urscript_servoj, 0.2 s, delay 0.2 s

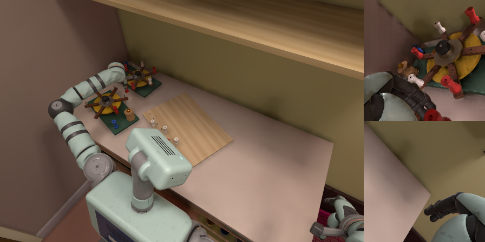R joints -65 89 133 104 155 -123 59, 324 -456 332, 0 0 -100, 100 0 0, 81, tips 13 -10 103, 18 89 104, 3 90 105. L joints 116 101 -92 93 101 -93 97, 569 525 138, 0 0 -100, -63 -78 0, 14, tips 12 -26 104, 20 -53 106, 6 -52 105. Torso joints 113. Base. Camera 25 -220 919, 51 35 -79, 53 -84 -3
servoj([-1.1422, 1.5457, 2.3151, 1.8124, 2.7103, -2.1497, 1.0242]) # right
rq_move(0) # right
set_thumb([0.013, -0.010, 0.103]) # right
set_index([0.018, 0.089, 0.104]) # right
set_middle([0.003, 0.090, 0.105]) # right
servoj([2.0165, 1.7713, -1.6014, 1.6280, 1.7564, -1.6199, 1.6973]) # left
rq_move(212) # left
set_thumb([0.012, -0.026, 0.104]) # left
set_index([0.020, -0.053, 0.106]) # left
set_middle([0.006, -0.052, 0.105]) # left
set_torso([0.113])
set_base([0.000, 0.000, 0.0000])

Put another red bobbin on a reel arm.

servoj([-1.1422, 1.5462, 2.3143, 1.8125, 2.7094, -2.1493, 1.0240]) # right
servoj([1.9899, 1.7488, -1.5938, 1.2617, 1.7855, -1.4811, 1.3034]) # left
rq_move(254) # left
set_thumb([0.013, -0.035, 0.102]) # left
set_index([0.019, -0.048, 0.104]) # left
set_middle([0.006, -0.049, 0.104]) # left
set_base([0.000, 0.000, 0.0001])
